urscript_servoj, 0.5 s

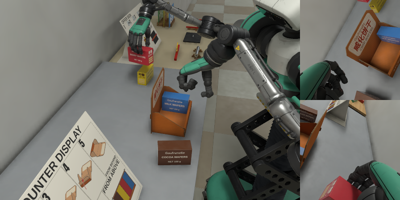R joints 70 63 -31 86 98 -91 -34, 540 -346 202, -4 4 -100, 60 80 0, 40, tips 16 18 124, 21 74 125, 4 74 126, -12 73 122, -28 70 109. L joints 95 55 -55 129 85 -89 22, 423 116 239, 4 16 -99, -70 71 8, 29, tips 16 -16 107, 16 -77 107, 6 -44 74, -10 -41 66, -21 -39 60. Torso joints 188. Base. Camera 626 794 683, -8 -83 -55, -99 10 -1
servoj([1.2219, 1.0915, -0.5334, 1.4960, 1.7043, -1.5890, -0.5906]) # right
rq_move(148) # right
set_thumb([0.016, 0.018, 0.124]) # right
set_index([0.021, 0.074, 0.125]) # right
set_middle([0.004, 0.074, 0.126]) # right
set_ring([-0.012, 0.073, 0.122]) # right
set_little([-0.028, 0.070, 0.109]) # right
servoj([1.6545, 0.9681, -0.9650, 2.2442, 1.4832, -1.5558, 0.3916]) # left
rq_move(178) # left
set_thumb([0.016, -0.016, 0.107]) # left
set_index([0.016, -0.077, 0.107]) # left
set_middle([0.006, -0.044, 0.074]) # left
set_ring([-0.010, -0.041, 0.066]) # left
set_little([-0.021, -0.039, 0.060]) # left
set_torso([0.188])
set_base([0.000, 0.000, 0.0000])

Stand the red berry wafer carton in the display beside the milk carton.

servoj([0.9327, 1.4285, -0.3937, 2.1539, 1.8397, -1.2854, -0.1473]) # right
rq_move(186) # right
set_thumb([0.015, 0.038, 0.120]) # right
set_index([0.021, 0.063, 0.123]) # right
set_middle([0.004, 0.067, 0.124]) # right
set_ring([-0.012, 0.071, 0.121]) # right
servoj([1.6543, 0.9689, -0.9650, 2.2454, 1.4825, -1.5558, 0.3919]) # left
set_thumb([0.016, -0.017, 0.106]) # left
set_base([0.000, 0.000, 0.0002])
